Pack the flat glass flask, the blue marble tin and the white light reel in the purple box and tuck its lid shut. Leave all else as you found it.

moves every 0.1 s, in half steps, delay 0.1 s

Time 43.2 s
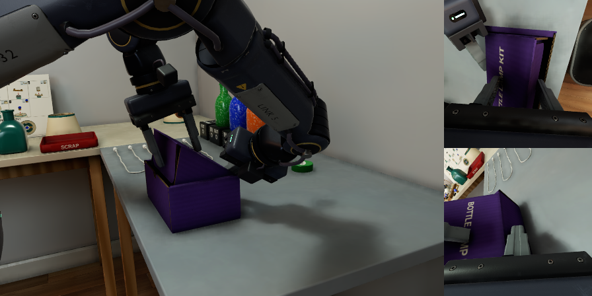C513 R499550421450550571582553520000e486478329 L478539411525596510411527462065e403434421

hold
L494504500
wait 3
L491510497499500502507
L487516495499500502511
L483518494496500511500
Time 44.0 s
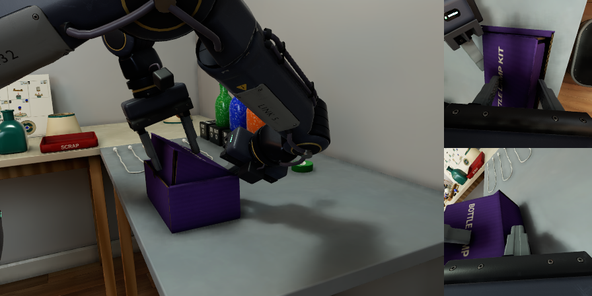C513 R499550421450550571582553520000e486478329 L477540411526596511412528462065e403434420

R500498500 L485514495491500520505
R508494494 L485516495488500528500
R518488485 L487518495488500530500
R530474468 L489518496489500526500
R539462454 L491516497491500520500
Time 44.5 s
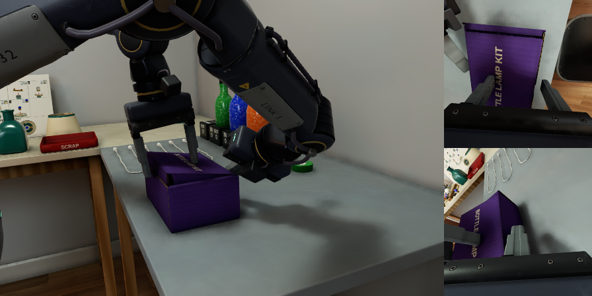C513 R501549420450550571582554520000e486478328 L474544410509599504409510461080e408438424

R533450444 L491510497
R518448443
R508458454
R504472472
R502486488
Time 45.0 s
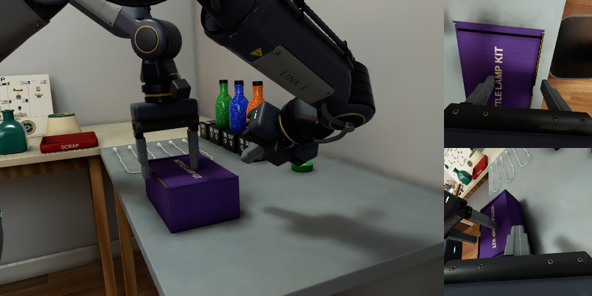C513 R508538406451550571582553520000e483472321 L474545410502600501408502461080e411440426

hold
hold
R498490493500500500540 L492492499499500504530
R503478480500500500540 L492474499
R508460460500500500540 L490442505
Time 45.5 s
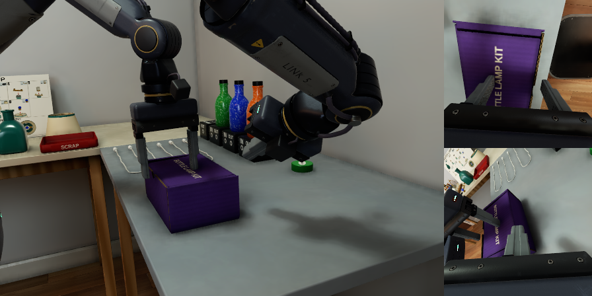C513 R509536404450550571582553520000e483470319 L473545410502600501408502460080e411440426

R513444445500500500540 L484418516
R515438440500500500540 L470416532
R514440441500500500540 L458422547
R510456455500500500540 L452428553
R506470470500500500540 L452432551
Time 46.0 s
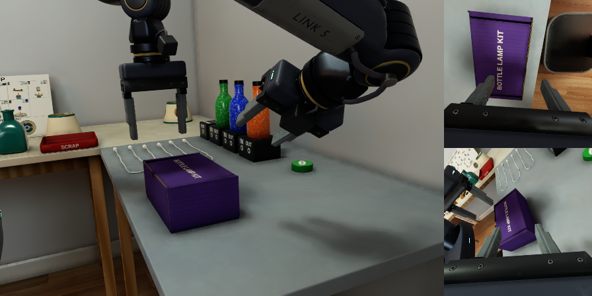C513 R513522391450550571582554520065e479464312 L468527415501600500408501460080e398433431

R503486486500500500531 L463448538
L476466526
R497498501 L488484511
L494494504
hold
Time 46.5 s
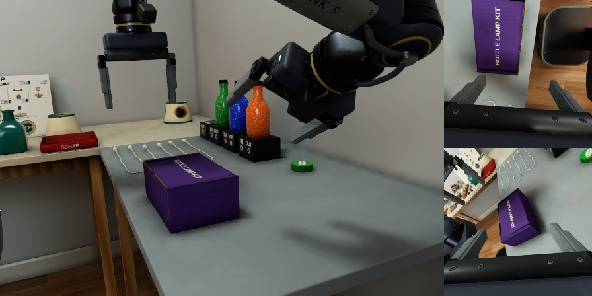C513 R514519387451550571582554519110e477462310 L460515424501600500408501461110e387428435

hold
hold
hold
hold
hold
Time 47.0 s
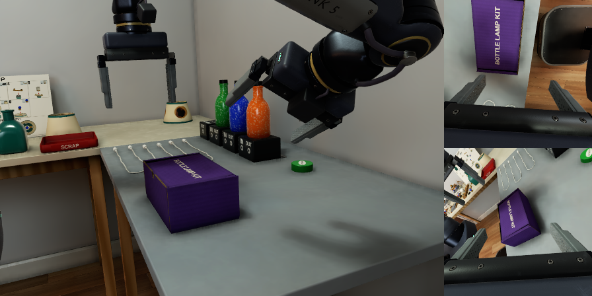C513 R514519387451550571582553520110e477462310 L460515424501600500408501461110e387428435

hold
hold
hold
hold
hold
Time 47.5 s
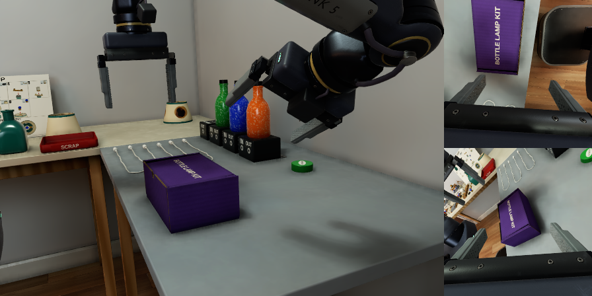C513 R514519387451550571582553520110e477462310 L460515424501600500408501461110e387428435

done
